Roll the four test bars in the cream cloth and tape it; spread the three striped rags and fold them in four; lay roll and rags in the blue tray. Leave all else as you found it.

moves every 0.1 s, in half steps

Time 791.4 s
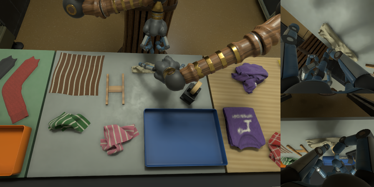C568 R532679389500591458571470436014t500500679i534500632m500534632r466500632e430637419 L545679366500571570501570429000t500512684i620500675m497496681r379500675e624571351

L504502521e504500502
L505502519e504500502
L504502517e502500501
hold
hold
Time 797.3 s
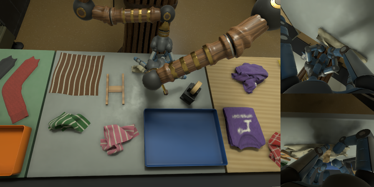C568 R543697378499589455574470439014t500501678i534500632m500534632r466500632e441641420 L542681363526571566474571434014t500517679i646500657m500483679r356500659e603571347

Rt500496501
Rt500495502 L500496500
R501496503 L499490493
R501492503t500497501 L496482483
R500488504t500498501 L494476478
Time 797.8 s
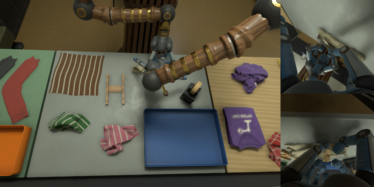C568 R543696378499589455574470439018t500497679i534500632m500534632r466500632e441641420 L541679360526571566474571434014t500517679i646500657m500483679r356500659e603570346

R500486504t500502500 L492474477e487486495
R499484502t500503499 L492478477e484488496
R500484500 L495480481e488492497
R501484498 L495482485e491490496
R501484498 L497484486
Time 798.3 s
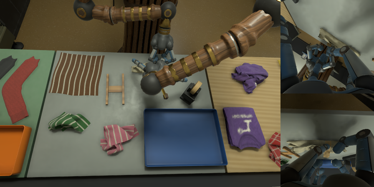C568 R543692378499589455574470439015t500500678i534500632m500534632r466500632e441641420 L540673354526571566474571434014t500517679i646500657m500483679r356500659e600567345

R500484496 L497484486
R500486494 L496484488
R500492494 L496488490
R501494492 L498490490
R500494489 L499490491
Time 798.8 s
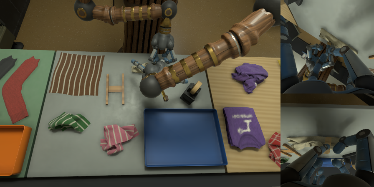C568 R543689375499589455574470439015t500500678i534500632m500534632r466500632e442642420 L539670351526571566474571434014t500517679i646500657m500483679r356500659e599565344

R501494487 L499490493
R503496488 L498492495
R502498490 L498494495
R500500489 L499494497
R501502492 L499496497
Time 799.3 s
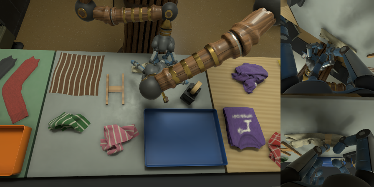C568 R543689372499589455574470439015t500500678i534500632m500534632r466500632e443642420 L538668349526571566474571434014t500517679i646500657m500483679r356500659e598564344

R500504494 L501496498
R500504494 L500496500
R502504494 L500496500
R502502496
hold
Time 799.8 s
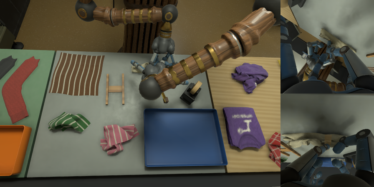C568 R543690370499589455574470439015t500500678i534500632m500534632r466500632e443642420 L538668348526571566474571434014t500517679i646500657m500483679r356500659e598564344

hold
R501500503
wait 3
R499502502
R499504502
R501504503
